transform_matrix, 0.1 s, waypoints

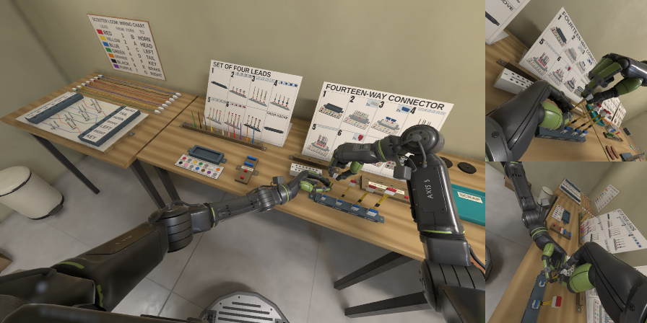R 496 -243 943, 0 9 -100, 44 89 8, 0, tips 17 35 124, 16 56 125, 6 45 63, -10 43 56, -22 42 51. L 493 -238 883, -17 -98 -4, -98 17 -2, 0, tips 15 -40 124, 23 -53 125, 6 -52 125, -10 -43 56, -22 -42 51. Base. Head 6 49. Camera 101 6 1426, 65 7 -75, 10 -99 0
right matrix: -0.899 0.439 0.002 0.496 0.437 0.895 0.092 -0.243 0.038 0.083 -0.996 0.943; gripper: 0.000; thumb: 0.017 0.035 0.124; index: 0.016 0.056 0.125; middle: 0.006 0.045 0.063; ring: -0.010 0.043 0.056; little: -0.022 0.042 0.051
left matrix: -0.028 -0.985 -0.171 0.493 -0.039 0.172 -0.984 -0.238 0.999 -0.021 -0.043 0.883; gripper: 0.000; thumb: 0.015 -0.040 0.124; index: 0.023 -0.053 0.125; middle: 0.006 -0.052 0.125; ring: -0.010 -0.043 0.056; little: -0.022 -0.042 0.051
base: 0.000 0.000 0.000
head: 0.104 0.850

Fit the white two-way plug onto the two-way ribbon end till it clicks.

right matrix: -0.950 0.311 -0.001 0.497 0.310 0.948 0.077 -0.243 0.025 0.073 -0.997 0.943; gripper: 0.001; thumb: 0.017 0.054 0.117; index: 0.020 0.036 0.116; ring: -0.011 0.043 0.056
left matrix: -0.032 -0.985 -0.171 0.493 -0.039 0.172 -0.984 -0.238 0.999 -0.025 -0.044 0.884; thumb: 0.016 -0.047 0.121; index: 0.023 -0.049 0.124; middle: 0.006 -0.049 0.123; little: -0.021 -0.042 0.051
